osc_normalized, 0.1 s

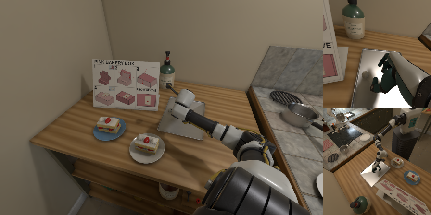R 467 -595 922, 43 5 -90, 18 -98 3, 23, tips 16 21 106, 16 73 108, 6 44 74, -10 40 66, -22 39 60. Base. Head -45 37. Camera 74 -67 1446, 54 -55 -64, -70 -71 3

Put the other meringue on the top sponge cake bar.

[0.068, 0.017, -0.043, 0.000, 0.000, 0.000, 0.50, 0.000, -0.006, 0.008, 0.003, 0.007, 0.000, 0.000, 0.000, 0.000, 0.000, 0.000, 0.000, 0.000, 0.000, 0.000, 0.000, 0.000, 0.000, 0.000, 0.000]
